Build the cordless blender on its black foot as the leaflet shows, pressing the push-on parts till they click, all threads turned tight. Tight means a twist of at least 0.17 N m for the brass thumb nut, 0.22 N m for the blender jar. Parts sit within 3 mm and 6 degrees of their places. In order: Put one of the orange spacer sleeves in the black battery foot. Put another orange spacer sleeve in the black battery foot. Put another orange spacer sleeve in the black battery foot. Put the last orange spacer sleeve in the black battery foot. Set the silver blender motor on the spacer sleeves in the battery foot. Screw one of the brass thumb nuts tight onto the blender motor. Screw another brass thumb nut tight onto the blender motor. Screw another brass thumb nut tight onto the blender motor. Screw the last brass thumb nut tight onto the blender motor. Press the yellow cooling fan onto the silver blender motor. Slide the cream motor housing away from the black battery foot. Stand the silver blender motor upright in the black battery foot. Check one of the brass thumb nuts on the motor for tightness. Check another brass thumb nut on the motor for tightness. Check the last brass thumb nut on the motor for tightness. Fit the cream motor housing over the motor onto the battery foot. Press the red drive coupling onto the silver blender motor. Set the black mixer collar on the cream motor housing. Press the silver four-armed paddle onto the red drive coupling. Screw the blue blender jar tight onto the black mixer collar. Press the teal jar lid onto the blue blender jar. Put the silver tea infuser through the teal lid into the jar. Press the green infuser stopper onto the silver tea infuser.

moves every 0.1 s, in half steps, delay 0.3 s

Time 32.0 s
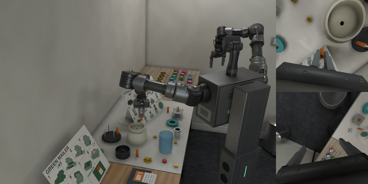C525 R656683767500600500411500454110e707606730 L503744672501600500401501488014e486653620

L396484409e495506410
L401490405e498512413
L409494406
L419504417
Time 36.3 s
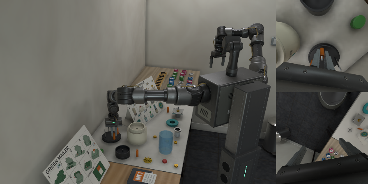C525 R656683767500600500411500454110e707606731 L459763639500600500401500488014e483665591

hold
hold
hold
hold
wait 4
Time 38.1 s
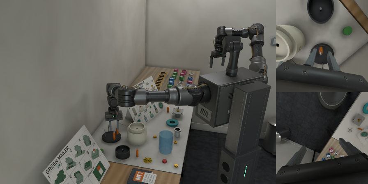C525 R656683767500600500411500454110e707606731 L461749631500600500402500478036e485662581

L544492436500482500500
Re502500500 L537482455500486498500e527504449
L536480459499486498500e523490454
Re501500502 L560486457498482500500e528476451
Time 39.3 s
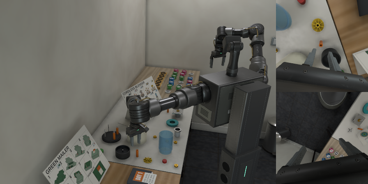C525 R657683767500600500411500454110e708606731 L497753599499600500420500440040e501664543

hold
hold
hold
hold
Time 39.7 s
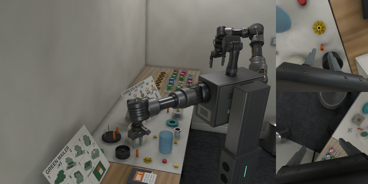C525 R656683767500600500411500454110e708606731 L499757599500600500420500440040e501662544

L500516500
L500532500
L500544500
L498546500
L500540500
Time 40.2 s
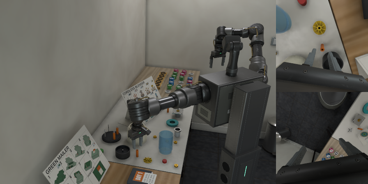C525 R656683767500600500411500454110e708606731 L499758599500600500420500440040e501663544

L500530500
L500516498
hold
L500500500
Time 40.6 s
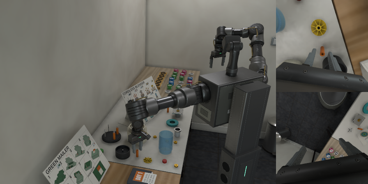C525 R656683767500600500411500454110e708606731 L499766599500600500420500440040e499664547

L500500500500500500460
hold
L500500500
hold
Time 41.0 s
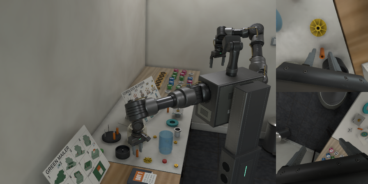C525 R656683767500600500411500454110e708606731 L499768599500600500420500440040e498665548

hold
hold
hold
hold
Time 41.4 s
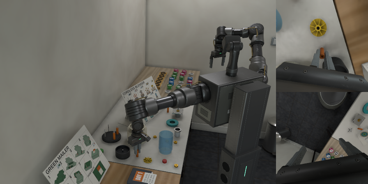C525 R656683767500600500411500454110e708606731 L499768599500600500420500440015e498665548

L498470500
L495438497
L479410483
L463402466e540462454
L432412451e537442464
L407436443e527438480
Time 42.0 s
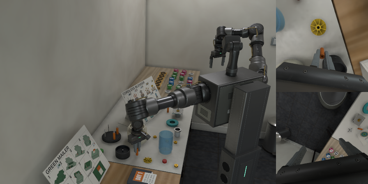C525 R656683767500600500411500454110e708606731 L498763599500600500420500440015e500663546

L383468447
L373498462
L374520501
L384534540
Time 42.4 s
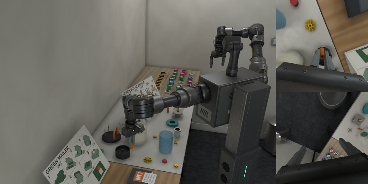C525 R656682767500600500411500454110e707606731 L487747591500600500420501440015e506654539

L410538585
L435532608
L463516594
L481502561
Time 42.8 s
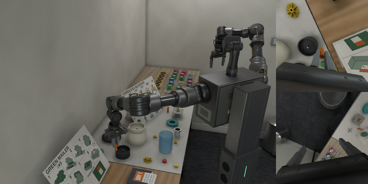C525 R656683767500600500411500454110e708606731 L464749589501600501420501440015e500657546

L490494535
L491492529
L489494530
L488494534
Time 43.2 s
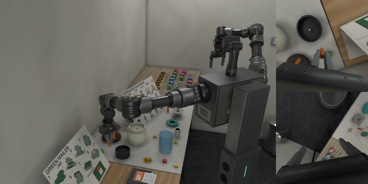C525 R656683767500600500411500454110e707606731 L455753606500600500420500440015e491667561

L490496535e487510530
Re501500502 L490494533e488496532
Re501502502 L486486532e488486534
Re500504500 L483478535e487478538
